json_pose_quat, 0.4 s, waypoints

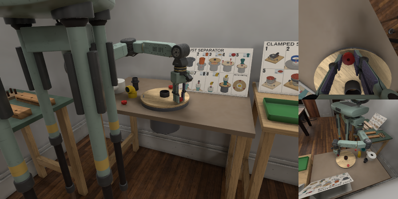R 282 -469 58, 1 0 -100, -45 89 0, 31. Base. Camera -599 -297 437, 92 -1 -40, -3 -100 -5
{"arm": {"position": [0.282, -0.469, 0.058], "rotation": [0.003, -0.230, 0.973, -0.002], "gripper": 0.031}, "base": [0.000, 0.000, 0.000]}

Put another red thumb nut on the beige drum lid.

{"arm": {"position": [0.281, -0.468, 0.058], "rotation": [0.005, 0.250, 0.968, 0.003], "gripper": 0.025}}
